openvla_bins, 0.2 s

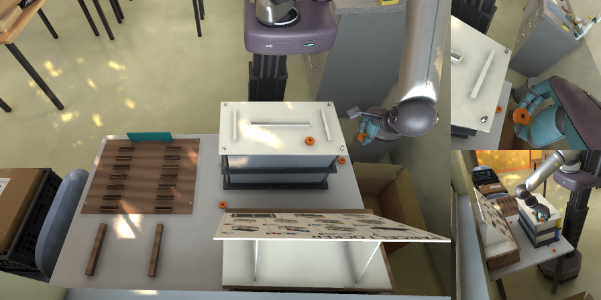R 406 -40 764, 5 57 82, 26 -80 54, 19, tips 15 28 124, 24 64 125, 6 62 124, -10 43 56, -22 42 51. Base. Camera 917, -6 -57 -82

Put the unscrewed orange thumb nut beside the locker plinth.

135 131 134 131 147 153 11 128 128 128 128 128 128 128 128 128 128 128 128 128 128 128 128 128 128
